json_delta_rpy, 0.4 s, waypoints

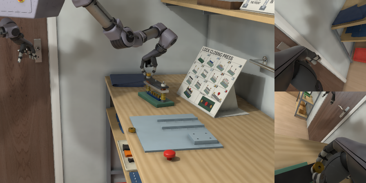R 542 -321 128, 0 -1 -100, -6 100 -1, 24, tips 15 27 124, 22 67 125, 5 66 125, -11 40 65, -27 38 59. L 321 340 175, 0 0 -100, -100 0 0, 96, tips 15 12 123, 26 -105 124, 5 -106 125, -16 -106 122, -40 -102 103. Base. Camera -1264 -1224 589, 85 46 -27, 48 -88 1

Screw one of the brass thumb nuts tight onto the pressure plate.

{"right": {"position": {"x": -0.6, "y": 1.4, "z": -0.7}, "rotation": {"roll": -0.2, "pitch": -0.3, "yaw": -49.2}, "grip": 0.08, "thumb": {"thumb_x": 1.9, "thumb_y": 15.6, "thumb_z": -3.9}, "index": {"index_x": -1.0, "index_y": -9.0, "index_z": -1.8}, "middle": {"middle_x": 0.0, "middle_y": -7.8, "middle_z": -2.3}, "ring": {"ring_x": 0.0, "ring_y": 0.0, "ring_z": -4.3}, "little": {"little_x": 0.0, "little_y": 0.0, "little_z": -4.1}}, "left": {"position": {"x": -0.2, "y": -0.3, "z": 0.1}, "thumb": {"thumb_x": 0.0, "thumb_y": -0.1, "thumb_z": 0.0}}, "base": {"forward": -0.2, "left": 0.1, "turn_left": 0.0}}
